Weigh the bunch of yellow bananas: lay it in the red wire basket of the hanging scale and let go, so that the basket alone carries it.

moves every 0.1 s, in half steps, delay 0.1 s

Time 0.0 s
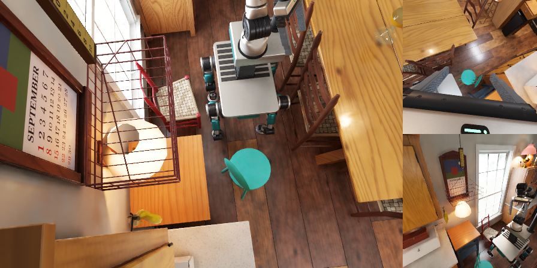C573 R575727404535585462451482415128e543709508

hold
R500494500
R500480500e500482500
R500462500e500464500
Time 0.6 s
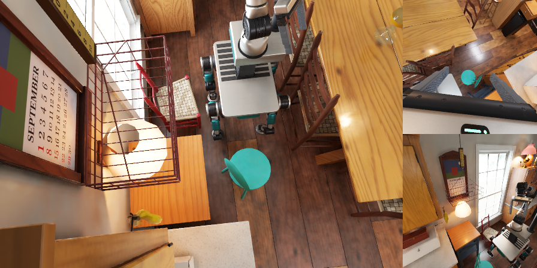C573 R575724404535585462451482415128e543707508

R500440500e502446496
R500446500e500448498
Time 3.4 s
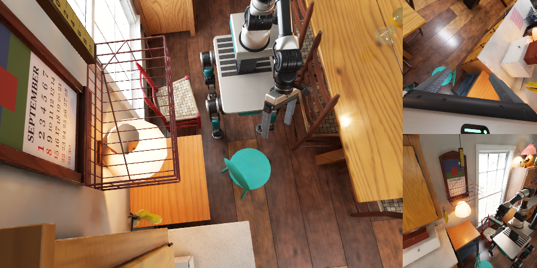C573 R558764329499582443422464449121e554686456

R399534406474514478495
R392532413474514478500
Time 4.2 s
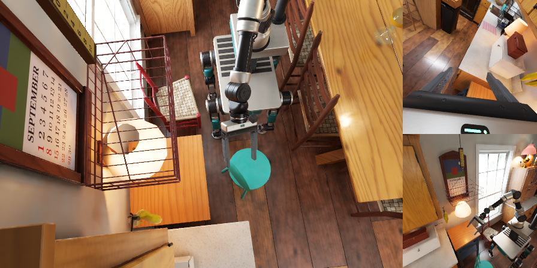C573 R524777301507562422408474471105e532694435

R369516445468522477497
R365508448466524479500e272666530
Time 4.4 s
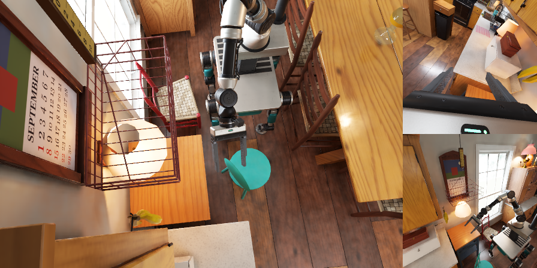C573 R514780296507555417405478478101e517701434

R363500452464526479500e300690532
R368498457464530481500e336700527
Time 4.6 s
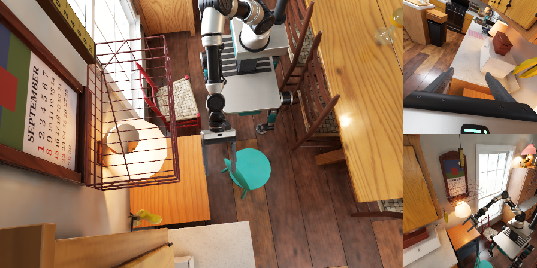C573 R503782292504548412403483486098e498713435

R372498461464532481500
R381498466466534483500
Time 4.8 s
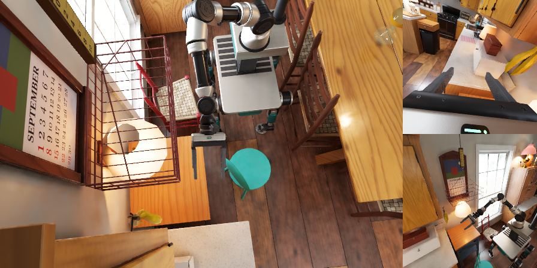C573 R492782288500539408401487495098e483728437

R387500470467534485500
R395498473467534485500
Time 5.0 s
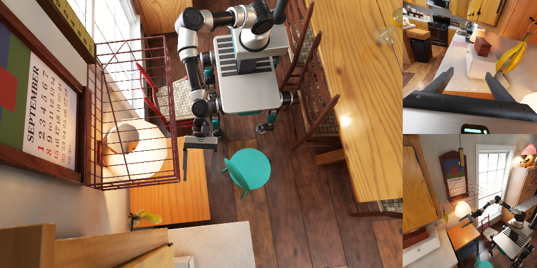C573 R482782285493530405400492505098e475744438

R399498475469536487500
R406496478469536487500
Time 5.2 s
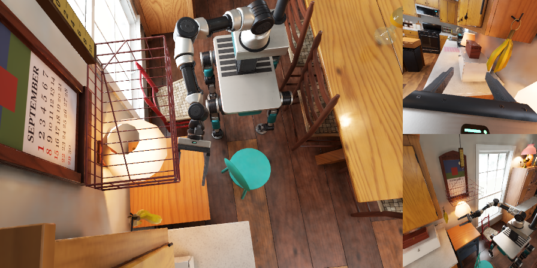C573 R473781282484522404401498516098e471757438

R412494480471536489500
R418494483471536489500
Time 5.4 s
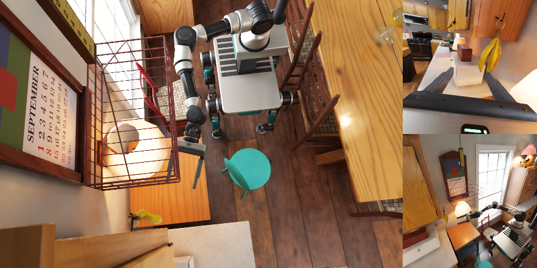C573 R465781281475515404403503526098e470769436

R427492486473534490500
R445494491479528492500
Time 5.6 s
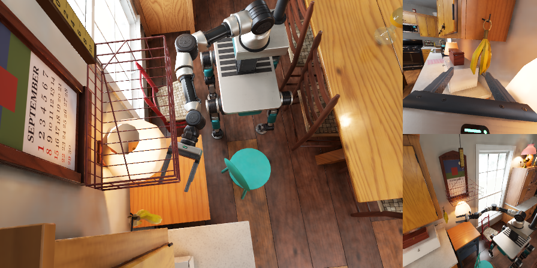C573 R457780279466508406407509535098e471778433

R463496495486520495500
R480496498492512497500
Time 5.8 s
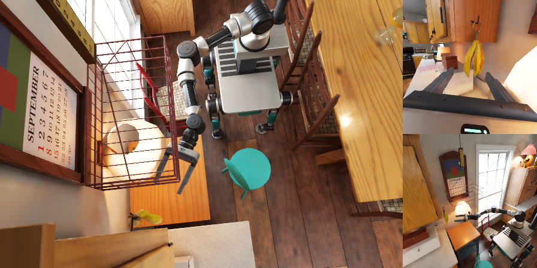C573 R452780278458503409411515542098e473785430

hold
hold
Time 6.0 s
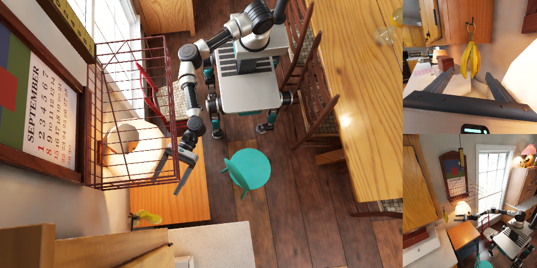C573 R450780278454501411413517546098e474787428

R500500500
hold
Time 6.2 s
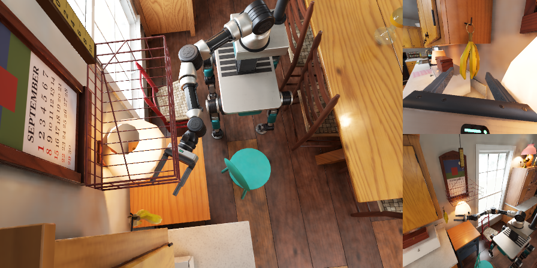C573 R449779278453500412413518546098e475787428

hold
R489496471
R477492440
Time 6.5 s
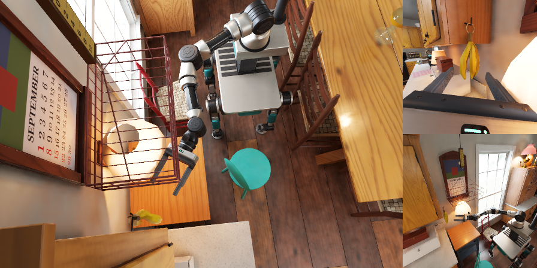C573 R449780278453500412413518546098e475787428

R466488411
R461488403
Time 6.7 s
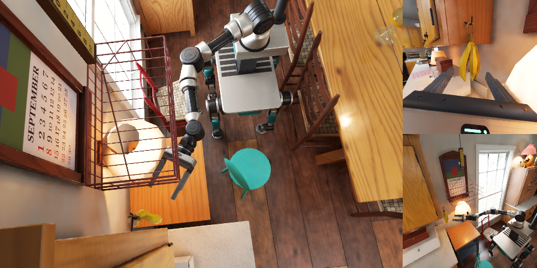C573 R447779272453500412413518546098e477786424

R458488405
R460492415498498500500
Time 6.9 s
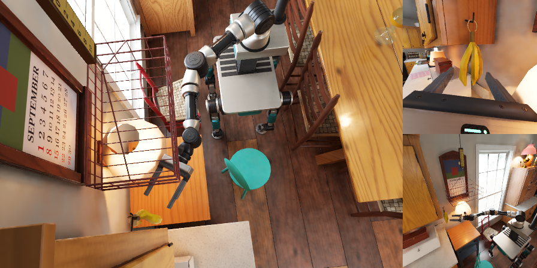C573 R443778264453500412413518546098e482784416

R466496431
R474498450
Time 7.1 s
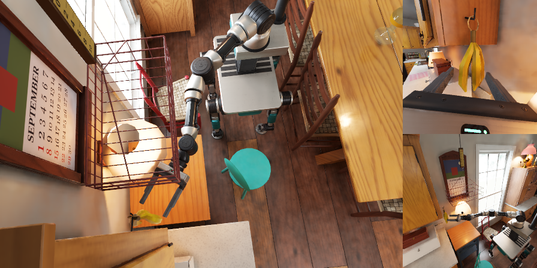C573 R440777256454500411413518546098e489781408

R483498467
R490500481
